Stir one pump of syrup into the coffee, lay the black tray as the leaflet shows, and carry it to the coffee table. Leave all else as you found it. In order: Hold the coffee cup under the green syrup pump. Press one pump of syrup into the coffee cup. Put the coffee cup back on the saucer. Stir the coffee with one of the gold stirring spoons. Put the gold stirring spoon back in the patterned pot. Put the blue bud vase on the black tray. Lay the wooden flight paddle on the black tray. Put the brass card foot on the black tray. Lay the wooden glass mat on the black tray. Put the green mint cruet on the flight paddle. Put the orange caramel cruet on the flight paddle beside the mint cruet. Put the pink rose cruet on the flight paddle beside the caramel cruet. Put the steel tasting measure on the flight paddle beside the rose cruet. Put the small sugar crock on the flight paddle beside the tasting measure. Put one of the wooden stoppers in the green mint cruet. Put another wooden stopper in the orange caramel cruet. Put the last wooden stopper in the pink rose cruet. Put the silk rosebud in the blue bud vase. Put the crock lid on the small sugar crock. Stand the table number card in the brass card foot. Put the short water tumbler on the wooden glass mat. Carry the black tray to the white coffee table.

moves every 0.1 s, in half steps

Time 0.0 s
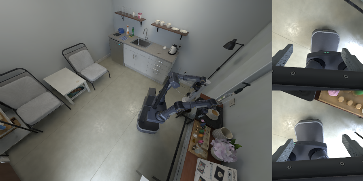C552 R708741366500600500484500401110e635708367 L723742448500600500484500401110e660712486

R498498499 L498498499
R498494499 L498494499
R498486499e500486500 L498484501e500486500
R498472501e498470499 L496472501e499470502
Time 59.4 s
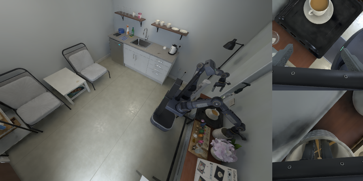C552 R785767302507596473403500474013e732689374 L796723437503591459400500493110e760691529

R497484505 L505496520500488500500
R496466509 L513494538500476500500
R494452515 L518494552500468500500
R493442519500500500514 L520494557502464501500
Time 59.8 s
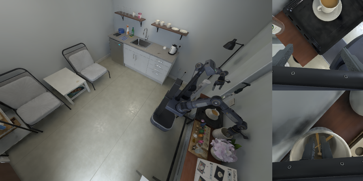C552 R785760304507596473403500474013e729687376 L799722446510591460403500475110e758694533

R485428525500498500500 L522492559502462501500
R476424535500492500500 L521492561501460498500
R457452547501482502500 L521492561501462498500e479518524
R438486556503472503500 L521492561500462500500
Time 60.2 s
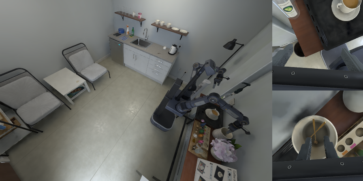C552 R778748313509596474406499465027e719681380 L804721459521591465414500448110e753698539

R434510557505466503500 L522492559500462500500
R435518553505464503500 L520492559502462501500
R439522550505464503500 L520492559502462501500
R439524550505464503500 L521492561500462500500
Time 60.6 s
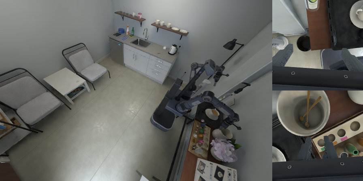C552 R765752324513597481419499441027e698675380 L809719472530591472433500426110e747700541

R439526550505466505500 L519494563500462500500e478506507
R437530552505466505500 L519494563502462501500e478504505
R435538553505468503500 L519492561502462499500e477500500
R434542555505470503500 L518492558501462498500
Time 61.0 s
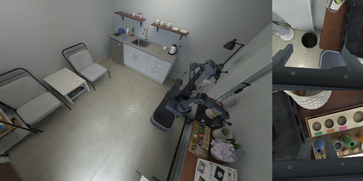C552 R752760336514598487436499423027e678676374 L814718485536591482456500410110e742700542

R445538546503476503500 L514494557501464498500
R460528533503482503500 L512494559502462501500
R479514517 L509494560502462501500
R492504506 L505496559501462498500
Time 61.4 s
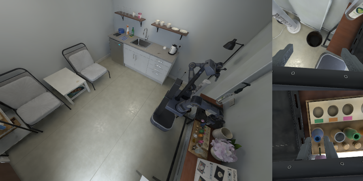C552 R745765342514599490445500417027e666680368 L817717498540591493483500401110e736699541

R498500501500500500500 L501496558501462498500
L498496557502462499500e481498495
L494496556502462499500e483500495
L492498556501462498500
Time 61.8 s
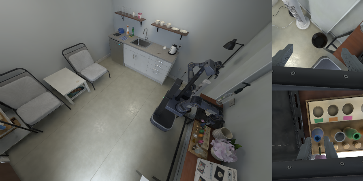C552 R745765342514599490445499416027e666680368 L816717510541591505511501401110e731699540

L488498555501462498500
L485498556502462501500
L482498555502464501500
L480500553502464499500
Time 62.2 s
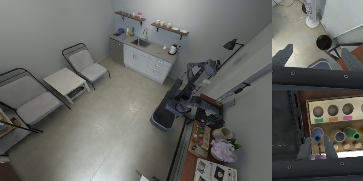C552 R745765342514599490445500416027e666681368 L813716522538591517539501408110e726698537

L476500552503462497500
L473500549502462499500e477498492
L470502550502462499500e479500493
L469502550502464499500e476500490
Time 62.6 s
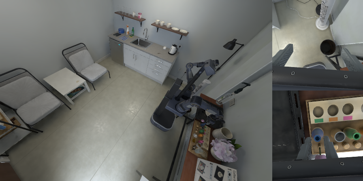C552 R745765342514599490445500417027e666680368 L807717534533590529563502423110e721698535

L465502549502464499500e474498487
L463500548502462499500e470490474
L461502548502462499500e466482462
L460502543502462499500
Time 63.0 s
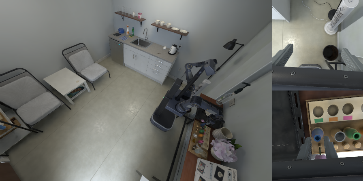C552 R745765342514599490445500417027e666680368 L801717543526589537580502440110e714696530

L458502543502462499500
L459502539504464499500
L456502536504462499500
L454502534504462499500e480482458
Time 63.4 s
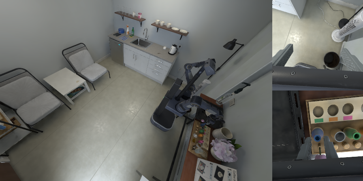C552 R745765342514599490445500417027e666680368 L790718552513588546595502468110e710694525

L453502531504462499500e483480454
L452502527504462501500
L450504524504462501500
L449504522506462502500e491484463
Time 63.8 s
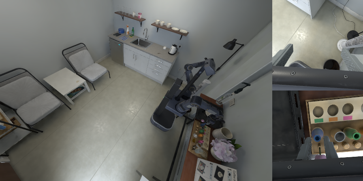C552 R745765342514599490445500417027e666680368 L780719558499586551600503497110e707691517

L450502518506462502500e496478451
L449500514506464502500
L448502511506462502500e500484461
L446502509505462503500e504478452
